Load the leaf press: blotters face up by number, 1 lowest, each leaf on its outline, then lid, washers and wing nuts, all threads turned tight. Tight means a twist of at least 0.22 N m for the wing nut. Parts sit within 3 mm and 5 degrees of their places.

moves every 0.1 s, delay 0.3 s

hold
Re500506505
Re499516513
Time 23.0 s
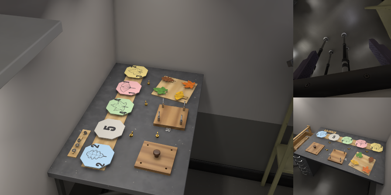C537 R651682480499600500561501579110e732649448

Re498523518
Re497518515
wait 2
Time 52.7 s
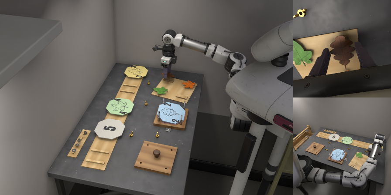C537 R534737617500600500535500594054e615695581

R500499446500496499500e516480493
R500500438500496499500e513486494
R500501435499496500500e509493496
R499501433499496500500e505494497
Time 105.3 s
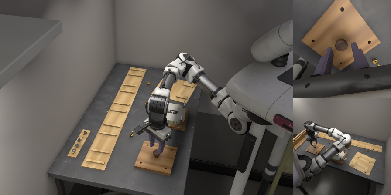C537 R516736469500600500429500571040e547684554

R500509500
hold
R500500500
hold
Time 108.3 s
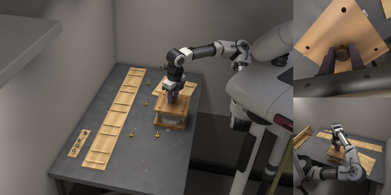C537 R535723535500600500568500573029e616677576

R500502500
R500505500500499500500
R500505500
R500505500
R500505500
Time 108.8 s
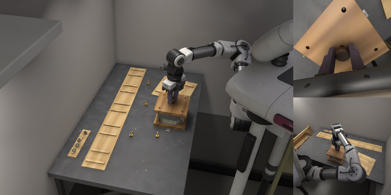C537 R535723535500600500568500573029e616677576

R500505500
R500506500
R500505500
R500505500
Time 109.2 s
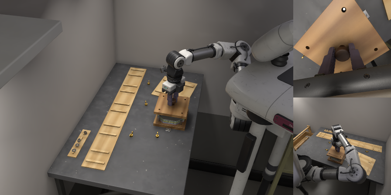C537 R535726535499600500567500574029e616678577

R500505500
R500505500
R500505500
R500505500
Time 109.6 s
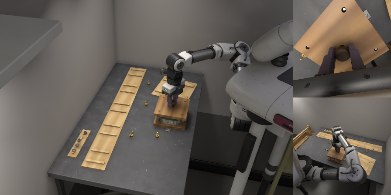C537 R535729535500600500567500574029e615680577

R500505499
R500505499
R500505500
R500505500
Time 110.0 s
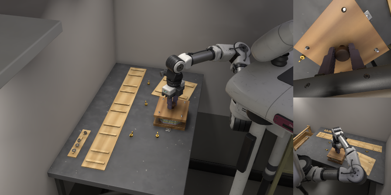C537 R535731535500600500567500574029e615681577

R500506500
R500500500500500500500
hold
hold
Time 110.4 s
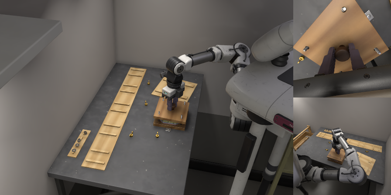C537 R535733535499600500567501574029e616682578

hold
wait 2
R500499500500500499500
hold
hold
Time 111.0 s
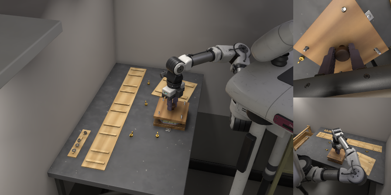C537 R535733535499600500567501574029e616682578

hold
R500500500
R500503500
R500505500
R500505500
R500500500
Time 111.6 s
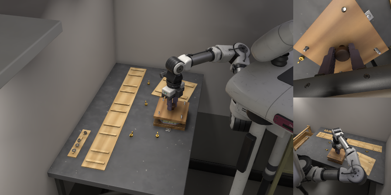C537 R535733535500600500567500574029e615682578

hold
hold
hold
hold
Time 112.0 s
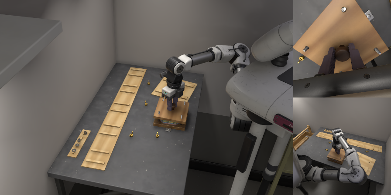C537 R535733535500600499567501574029e615682578

hold
R499500500500500498500
R499501500500500497500
R499502500500500497500
R499503500500500497513
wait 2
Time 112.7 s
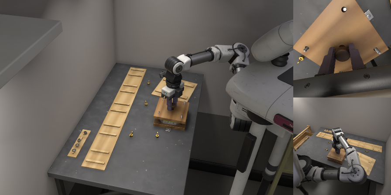C537 R535733535502600499567500574029e614682578

hold
hold
hold
hold
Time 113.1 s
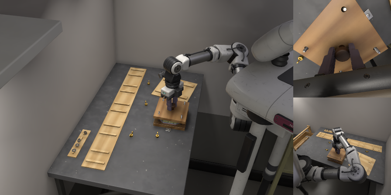C537 R535733535504600499567498574029e613681578

hold
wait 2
R501500500501500504500
R501499500502500508460
R501498500502500507460
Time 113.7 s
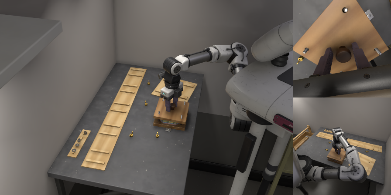C537 R535734535504600499567498574042e613681578

R501499500501500502460
R500500500500500500500
hold
R500500500500500500470
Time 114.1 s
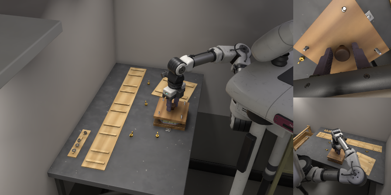C537 R535733535496600501567502574042e617682578

hold
R500498500499500498500
R500496500499500497500
R500492500499500497500
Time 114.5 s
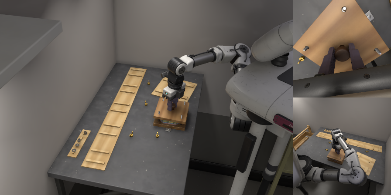C537 R535733535497600501567501574029e617682578

R500488500
R500487500500500500500
R500488500
R500492500
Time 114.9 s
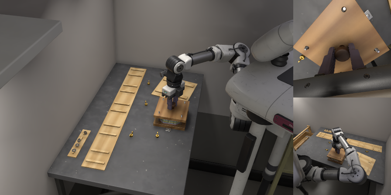C537 R535731535500600500567500574029e615682578

hold
hold
hold
R500500500
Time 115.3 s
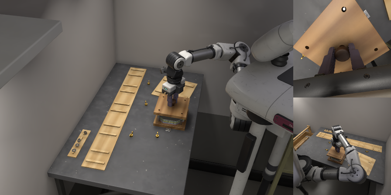C537 R535727535500600500567500574029e615680577

R500501500
R500503500
R499505500
R499505500
R500505500
R501505500
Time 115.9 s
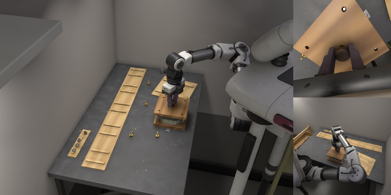C537 R535728535500600500567500574029e615680577

R500505501
R500505500e501499500
R500505500
R500505500
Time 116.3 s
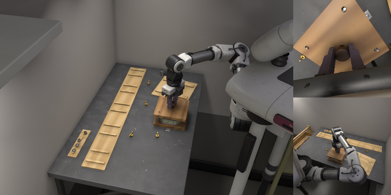C537 R535731535500600500567500574029e615681578

R500505500
R500505500
R500504500
R500503500
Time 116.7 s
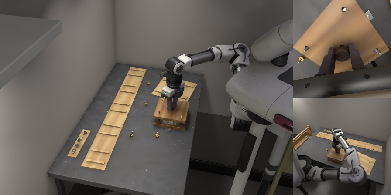C537 R535733535500600500567500574029e615682578

hold
R500500500
hold
hold
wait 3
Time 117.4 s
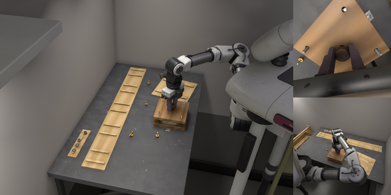C537 R535734535500600500567500574029e615682578

R500500500500500500513
hold
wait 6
R500498500
R501488500
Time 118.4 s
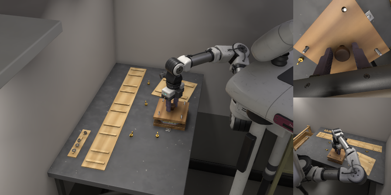C537 R535734535500600500567500574042e615682578

R499479499500501500485
R488480494500504501500
R475486487499507501500
R460492481499511501500e454495498
R450496476499514501500e441499495
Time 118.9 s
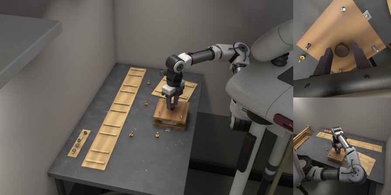C537 R535729535500600500568500574042e615680577

R445500473499516502500e438501491
R444503472499517502500e438508489
R443505472499517502500
R443508472499516502500
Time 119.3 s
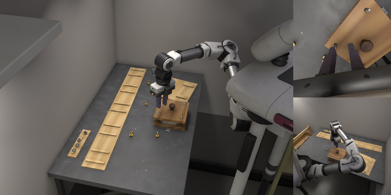C537 R522725529499600499576501565027e597677576

R443509472499516503500
R443509472499516503500e453499472
R443509473499517503500e454500468
R443508473500517503500e456503465
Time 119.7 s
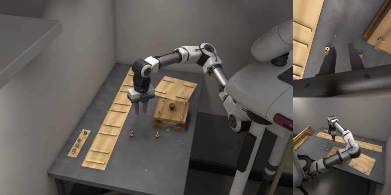C537 R495727516497600498591503541027e571679569

R443509473500516503500e457506462
R443509473500516503500e458508458
R443509473499516503500e460510454
R444509474500516503500e462512449
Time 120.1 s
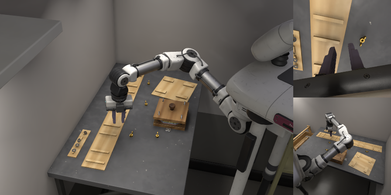C537 R471731504494600499598507518027e550679555

R447508475500516502500e467513445
R452508478500514502500
R464507484500510502500
R476505490501507502500
